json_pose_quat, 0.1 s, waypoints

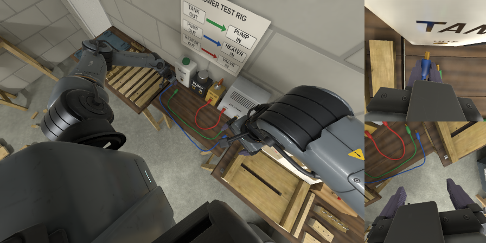R 392 11 421, 0 0 -100, 0 -100 0, 94. L 446 582 60, 36 7 -93, 19 -98 0, 19. Base. Camera 187 44 870, 16 27 -95, 85 -52 0
{"right": {"position": [0.392, 0.011, 0.421], "rotation": [0.000, -1.000, 0.000, 0.000], "gripper": 0.094}, "left": {"position": [0.446, 0.582, 0.060], "rotation": [0.018, -0.978, -0.092, -0.185], "gripper": 0.019}, "base": [0.000, 0.000, 0.000]}

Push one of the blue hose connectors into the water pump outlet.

{"left": {"position": [0.452, 0.566, 0.072], "rotation": [0.012, -0.981, -0.068, -0.184], "gripper": 0.000}}
